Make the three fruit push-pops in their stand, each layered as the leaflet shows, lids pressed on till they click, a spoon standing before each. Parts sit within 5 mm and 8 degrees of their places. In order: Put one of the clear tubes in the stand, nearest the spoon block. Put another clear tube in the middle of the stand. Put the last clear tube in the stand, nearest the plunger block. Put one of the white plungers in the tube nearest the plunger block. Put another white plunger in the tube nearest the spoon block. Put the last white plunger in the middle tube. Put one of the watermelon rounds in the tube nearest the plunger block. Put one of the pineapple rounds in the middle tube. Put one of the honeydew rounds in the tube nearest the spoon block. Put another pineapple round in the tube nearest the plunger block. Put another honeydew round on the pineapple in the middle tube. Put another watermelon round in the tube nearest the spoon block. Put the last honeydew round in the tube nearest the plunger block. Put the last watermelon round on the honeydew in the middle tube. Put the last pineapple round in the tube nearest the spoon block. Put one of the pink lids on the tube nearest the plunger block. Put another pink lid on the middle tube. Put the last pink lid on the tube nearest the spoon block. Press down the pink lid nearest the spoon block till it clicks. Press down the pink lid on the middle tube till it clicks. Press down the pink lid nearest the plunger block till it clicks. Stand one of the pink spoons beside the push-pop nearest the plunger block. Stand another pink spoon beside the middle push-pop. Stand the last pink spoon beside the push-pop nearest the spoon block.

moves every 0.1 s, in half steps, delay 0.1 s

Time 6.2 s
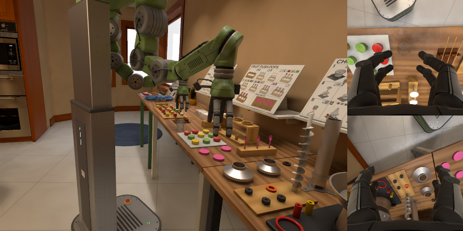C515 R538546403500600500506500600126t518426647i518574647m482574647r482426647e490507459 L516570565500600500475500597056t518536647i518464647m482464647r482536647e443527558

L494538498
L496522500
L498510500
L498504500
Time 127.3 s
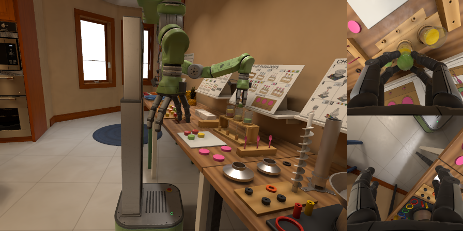C515 R499546406500600500565500576126t518426647i518574647m482574647r482426647e495508479 L604553546500600500523500597021t519519646i518483646m482482646r482518646e537507580

L498512501t500498500i500504499m500503499r500497500
Lt500499500i500501500m500501500r500499500
Lt500501500i500499500m500499500r500501500
Lt500501500i500498500m500498500
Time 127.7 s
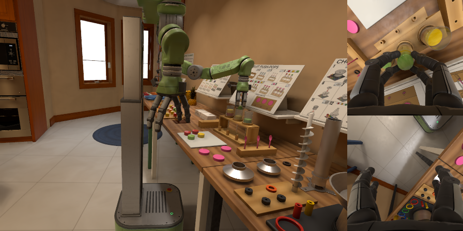C515 R499546406500600500565500576126t518426647i518574647m482574647r482426647e495508479 L604556546500600500523500597021t519519646i518482646m482482646r482518646e537509580

Lt500502500i500498500m500498500r500502500
Lt500503500i500497500m500497500r500503500
Lt500506500i500492500m500494500r500506500
Lt500506500i500490500m500492500r500507500
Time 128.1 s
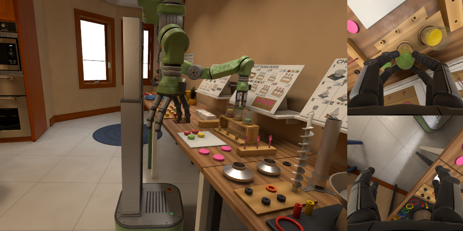C515 R499546406500600500565500576126t518426647i518574647m482574647r482426647e495508479 L604556546500600500523500597027t519523646i518479646m482479646r482521646e537509580

Li500493500
Lt500502500i500497500r500504500
hold
Lt500501500
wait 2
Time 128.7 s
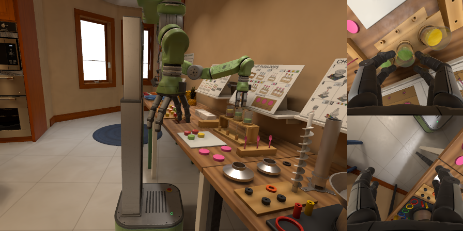C515 R499546406500600500565500576126t518426647i518574647m482574647r482426647e495508479 L604556546500600500523500597041t519528646i518471647m482472646r482528646e537509580

L484476501500496500500t500502500i500499500m500498500r500502500
L466458498500494500500
L435460495500490500500t500501500
L405476490500486500500i500499500
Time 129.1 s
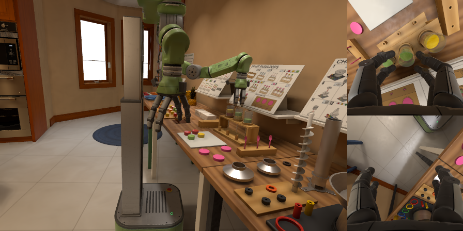C515 R499546406500600500565500576126t518426647i518574647m482574647r482426647e495508479 L600550546500600500520500598043t519530647i518471647m482470646r482530646e534509581

L391498490500484500500
L388516489501484502500
L391532490502482503500
L395540489499482503500
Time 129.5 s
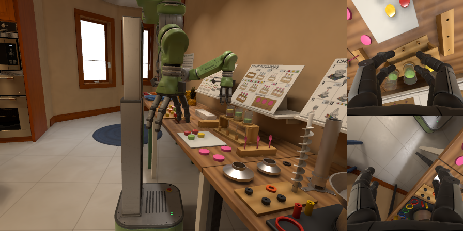C515 R498546406500600500565500576126t518426647i518574647m482574647r482426647e495508479 L577551543501600500508500600044t519530647i518470647m482470646r482530646e519514584

L396548491499480503500
L396552491499480503500
L401554490501480502500
L401558490501480502500
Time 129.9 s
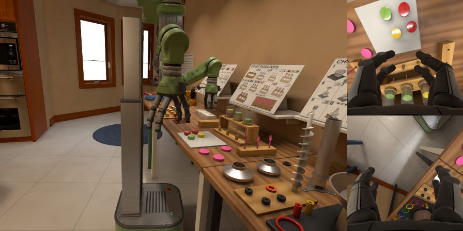C515 R499546406500600500565500576126t518426647i518574647m482574647r482426647e495508479 L555561541501600500494500600044t519530647i518470647m482470646r482530646e503525590

L405562490499482503500
L409566492499484503500
L420568495498486501500
L433568496498488501500
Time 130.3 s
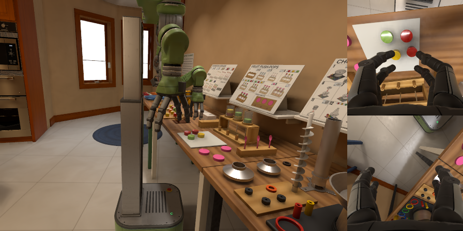C515 R498546406500600500565500576126t518426647i518574647m482574647r482426647e495508479 L535575539501600500480500598044t519530647i518470647m482470646r482530646e492534597

L455556496498490501500
L476542499498494501500
L490528499498496501500
L497516502
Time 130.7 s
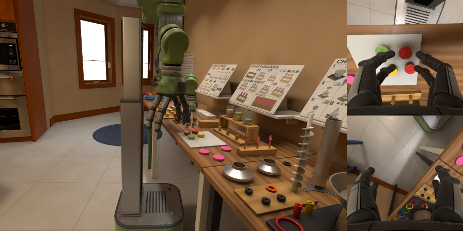C515 R498546406500600500565500576126t518426647i518574647m482574647r482426647e495508479 L526587538500600500474500597044t519530647i518470647m482470646r482530646e487538603

L499506503
L499500503500500500500
L498500501
hold
L501502502
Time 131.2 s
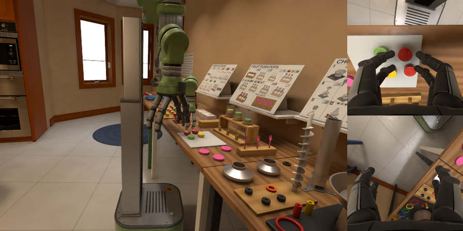C515 R498546406500600500565500576126t518426647i518574647m482574647r482426647e495508479 L526588538500600500474500596044t519530647i518470647m482470646r482530646e487538603

L501514502
L501530502
L499538503
L499538503t500497500i500502500m500502500r500498500
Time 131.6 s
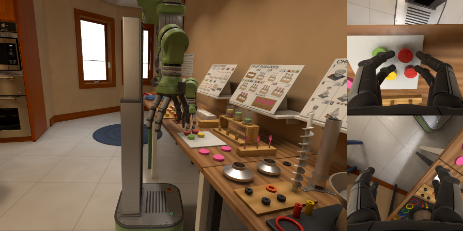C515 R498546406500600500565500576126t518426647i518574647m482574647r482426647e495508479 L526591538500600500474500596044t519530647i518470647m482470646r482530646e487539603

L499528503i500504499m500504499r500496499
L499516503t500495499i500507499m500507499r500493499
Lt500499500i500501500m500501500r500499500
Lt500501500m500499501r500501501
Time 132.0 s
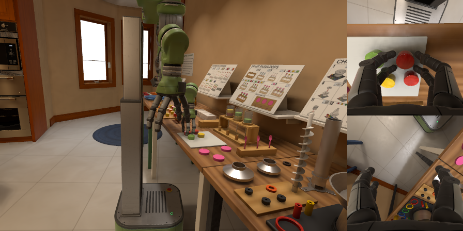C515 R498546406500600500565500576126t518426647i518574647m482574647r482426647e495508479 L526598538500600500474500596035t519526646i518475646m482475646r482525645e487539604

hold
Lt500495500i500505500m500505500r500496500
Lt500489500i500510500m500510500r500489500
Lt500498499i500504499m500505499r500496499
Lt500500501i500501500m500501500r500500501
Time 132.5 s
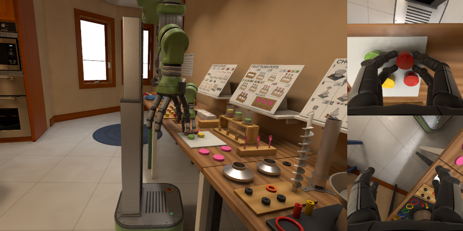C515 R498546406500600500565500576126t518426647i518574647m482574647r482426647e495508479 L526598538500600500474500596028t519522646i518478646m482478646r482523646e487539604

Lt500498499i500503499m500503499r500497499
Lt500494499i500506499m500506499r500494499
hold
Li500505499r500495499
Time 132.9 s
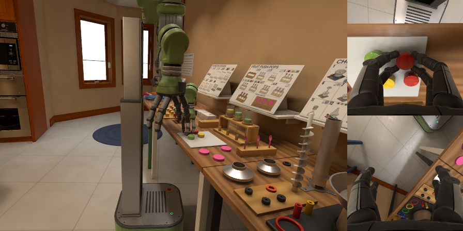C515 R498546406500600500565500576126t518426647i518574647m482574647r482426647e495508479 L526598538500600500474500596024t519520646i518480646m482480646r482521646e487539604

hold
Lm500505498
Li500505498
Lr500495498
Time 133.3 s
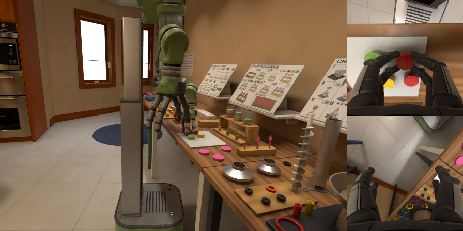C515 R498546406500600500565500576126t518426647i518574647m482574647r482426647e495508479 L526598538500600500474500596022t519519646i518481646m482481646r482520646e487539604

hold
L501500502i500504499
Lr500496499
hold
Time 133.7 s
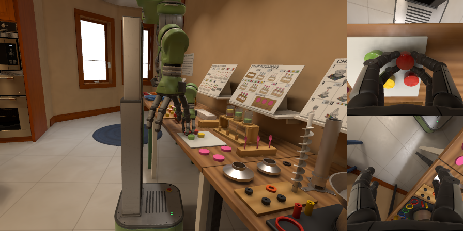C515 R498546406500600500565500576126t518426647i518574647m482574647r482426647e495508479 L526598538500600500474500596022t519519646i518482645m482481646r482519646e487539604

L500500500
hold
L499496503
L501476502
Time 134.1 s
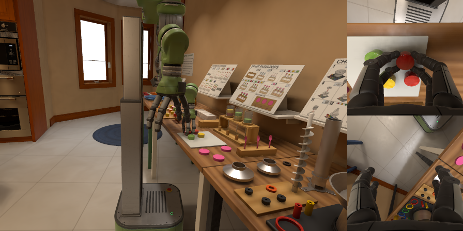C515 R498546406500600500565500576126t518426647i518574647m482574647r482426647e495508479 L527598538500600500474500596022t519519646i518481646m482481646r482519646e487539604

L510452501
L529434498500502500500
L549426495500504500500
L564424492500504500500
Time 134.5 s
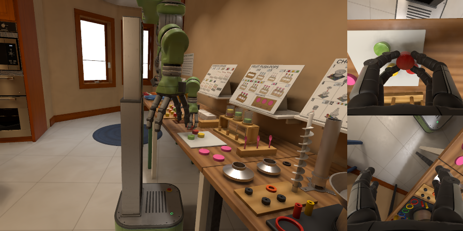C515 R498546406500600500565500576126t518426647i518574647m482574647r482426647e495508479 L531587537500600499475501597022t519519646i518481646m482481646r482519646e488538602

L574428490
L578434492503504501500
L580436491502506499500
L582438490
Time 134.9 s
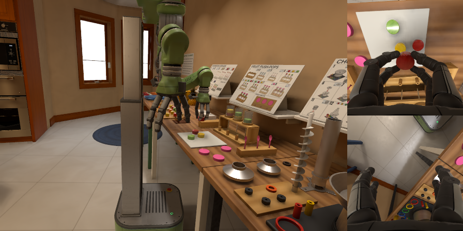C515 R498546406500600500565500576126t518426647i518574647m482574647r482426647e495508479 L547572535500600500478500597022t519519646i518481646m482481646r482519646e497534592

L583440492500504500500
L584442491500506500500
L584444491
L587446491501504497500
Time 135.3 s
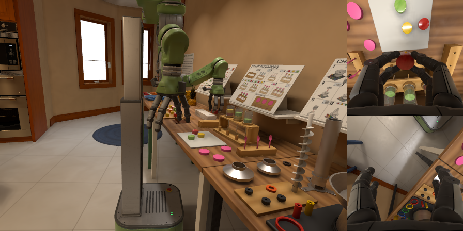C515 R498546406500600500565500576126t518426647i518574647m482574647r482426647e495508479 L566559532499600500481500598022t519519646i518481646m482481646r482519646e511525582

L587450491501506497500
L589454490499506498500
L592458491499504498500
L593466490499504498500
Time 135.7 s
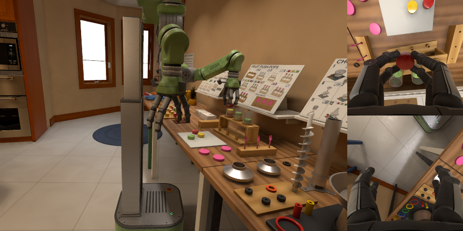C515 R499546406500600500565500576126t518426647i518574647m482574647r482426647e495508479 L586549530499600500485500599022t519519646i518481646m482481646r482519646e526514575

L593478490499504498500
L587496491
L573512491498502497500
L549522495
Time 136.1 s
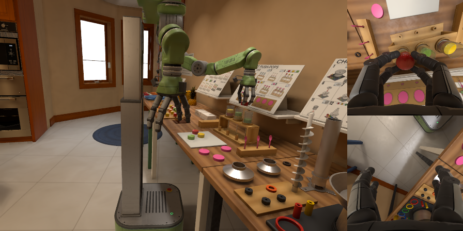C515 R499546406500600500565500576126t518426647i518574647m482574647r482426647e495508479 L606546528499600501487499599022t519519646i518481646m482481646r482519646e542502569

L526524495
L509520499
L501512502
L497506502499502498500
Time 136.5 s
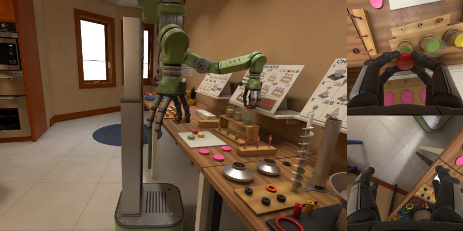C515 R499546406500600500565500576126t518426647i518574647m482574647r482426647e495508479 L612551527499600500488500599022t519519646i518481646m482481646r482519646e547498567

hold
hold
hold
hold
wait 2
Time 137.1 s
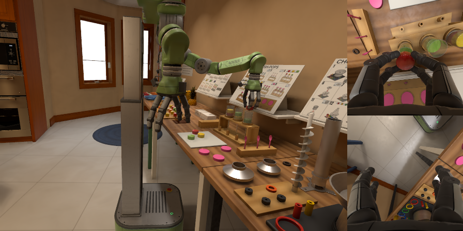C515 R499546406500600500565500576126t518426647i518574647m482574647r482426647e495508479 L612551527500600500489500599022t519519646i518481646m482481646r482519646e547499568

hold
L495510503
L495520503
L497520502
L498512501i500503499m500503499r500497499
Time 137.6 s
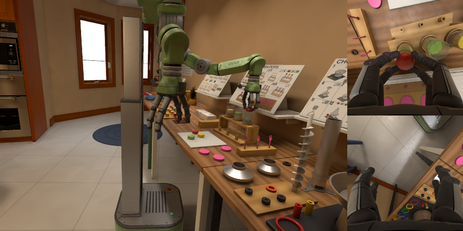C515 R499546406500600500565500576126t518426647i518574647m482574647r482426647e495508479 L612554527500600500489500599022t519519646i518481646m482481646r482519646e546500568

Lt500499500i500501500m500501500r500499500
Lt500501500i500499500m500499500r500501500
Lt500502500i500499500m500499500r500501500
Lt500502500i500498500m500498500r500502500
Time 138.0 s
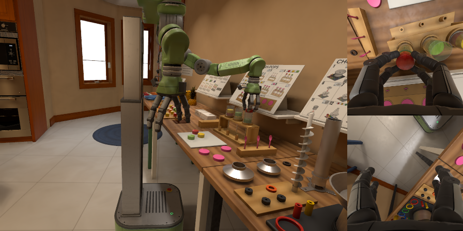C515 R499546406500600500565500576126t518426647i518574647m482574647r482426647e495508479 L612556527500600500489500599024t519520646i518480646m482480646r482520646e546500568

Lt500502500i500498500m500497500r500503500
Lt500506500i500494500m500494500r500506500
Lt500506500i500493500m500493500r500506500
hold
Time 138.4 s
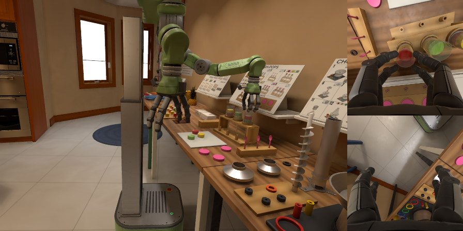C515 R499546406500600500565500576126t518426647i518574647m482574647r482426647e495508479 L612556527500600500489500599033t519525646i518476646m482476646r482525646e546500568

hold
hold
hold
L487478501t499502500i500498500m500498500r500502500
L472456501
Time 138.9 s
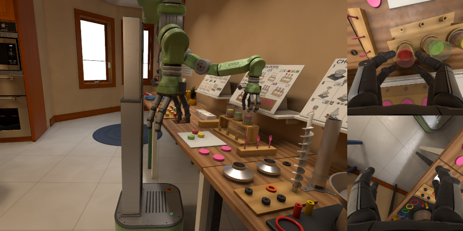C515 R499546406500600500565500576126t518426647i518574647m482574647r482426647e495508479 L612556527500600500489500599040t519528646i518472646m482472646r482528646e546500568

L444454498500502500500
L416464495500504500500
L399486494500504500500
L394506495501504502500
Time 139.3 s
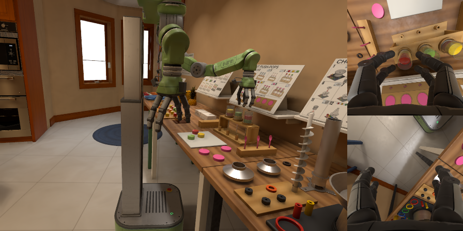C515 R499546406500600500565500576126t518426647i518574647m482574647r482426647e495508479 L601547526501600499490501599044t518530646i518470646m482470646r482530646e539506569

L397524495502506503500
L400534496
L401542495501506502500
L403544494501506502500
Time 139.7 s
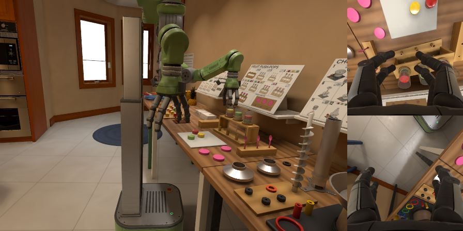C515 R498546406500600500565500576126t518426647i518574647m482574647r482426647e495508479 L579551525501600500493500600044t518530646i518470646m482470646r482530646e524516572

L404548495501506502500
L406552494501506502500
L409554495
L411558496499504503500
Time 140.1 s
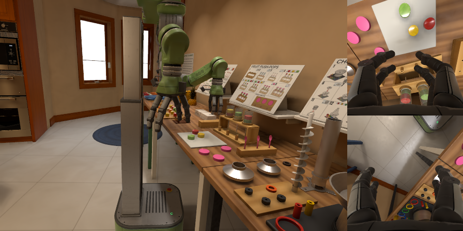C515 R499546406500600500565500576126t518426647i518574647m482574647r482426647e495508479 L558562523501600500498500600044t518530646i518470646m482470646r482530646e510526578

L414560496499506503500
L419562496
L428564496500504500500
L440562499
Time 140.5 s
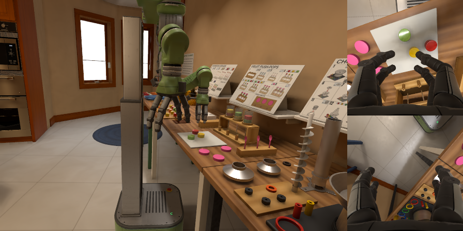C515 R498546406500600500565500576126t518426647i518574647m482574647r482426647e495508479 L540575522500600500501500600044t518530646i518470646m482470646r482530646e500534584

L460550500498502501500
L481534500
L491522501
L497512502
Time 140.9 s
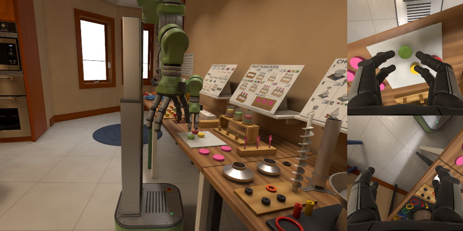C515 R498546406500600500565500576126t518426647i518574647m482574647r482426647e495508479 L531586521500600501503499600044t518530646i518470646m482470646r482530646e495537588

L499506503
hold
hold
hold
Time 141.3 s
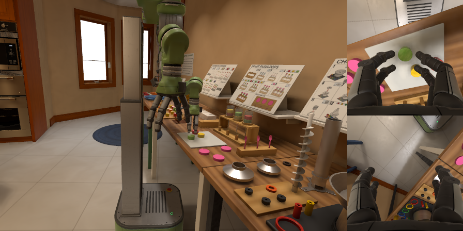C515 R498546406500600500565500576126t518426647i518574647m482574647r482426647e495508479 L530588521500600500503500600044t518530646i518470646m482470646r482530646e495537589

hold
hold
L501500502
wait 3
L501514502
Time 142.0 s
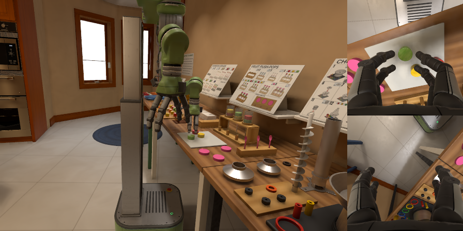C515 R498546406500600500565500576126t518426647i518574647m482574647r482426647e495508479 L531588521500600500503500600044t518530646i518470646m482470646r482530646e495537588

L501532502
L499538503
L499536503t500498500i500502500m500502500r500498500
L498526501i500503500m500503500r500496500
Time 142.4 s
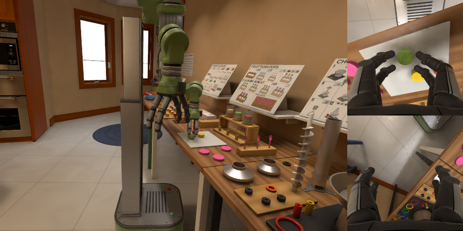C515 R498546406500600500565500576126t518426647i518574647m482574647r482426647e495508479 L531595521500600500503500600044t518530646i518470646m482470646r482530646e495538589

L498516501t500495499i500506499m500506499r500493499
L498506501t500499500i500501500m500501500r500499500
Lm500499501
Li500498501
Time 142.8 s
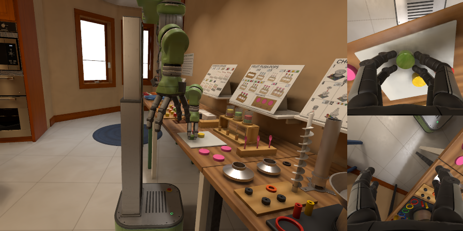C515 R498546406500600500565500576126t518426647i518574647m482574647r482426647e495508479 L531598521500600500503500600037t518526646i518474646m482474646r482526646e494538589

Lt500498501i500501501m500502501r500498501
Lt500492500i500508500m500508500r500492500
Lt500497500i500502500m500502500r500498500
Lt500495498i500508498m500508498r500493498
Lt500498500i500502500m500503500r500498500
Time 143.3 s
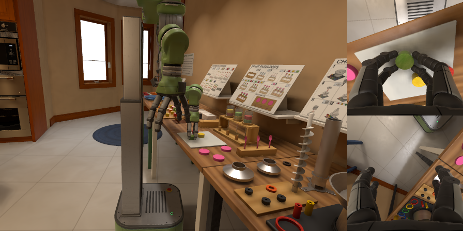C515 R498546406500600500565500576126t518426647i518574647m482574647r482426647e495508479 L531598521500600500503500600029t518522647i518477647m482477647r482522647e494538589

Lt500496500i500504500m500505500r500496500
Lt501500500i500501500m500501500r500499500
Lt500497499i500506498m500506498r500494498
hold
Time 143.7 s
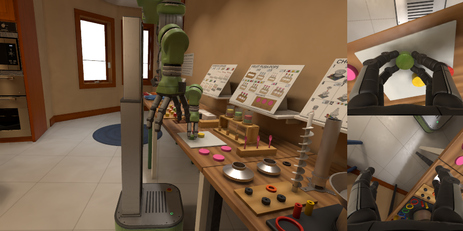C515 R498546406500600500565500576126t518426647i518574647m482574647r482426647e495508479 L531598521500600500503500600026t518521647i518479646m482479647r482520646e494538589

L501496502t500495499i500506498m500507498r500494498
L503474505i500505499m500505499
L510448508
L527430520i500505499
